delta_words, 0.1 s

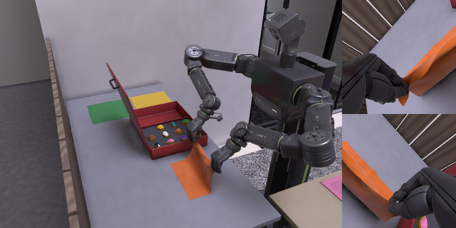R 97 823 1149, -2 100 -1, -87 -3 -50, 0, tips 13 32 105, 19 43 106, 3 40 105, -11 38 102, -23 39 92. L 180 823 946, -2 100 -1, 97 2 25, 0, tips 11 -38 104, 18 -41 105, 4 -43 107, -11 -38 103, -23 -40 92. Base. Camera 951, -1 51 86, 100 2 0

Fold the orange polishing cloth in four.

R right 21 down 20 away 9 tipright 1t500512496i498492497m500497499r500500500l500500500 L right 21 down 19 away 9 tipright 1 open 1t503490497i499505498m500506497r500500500l500500500 B500500500
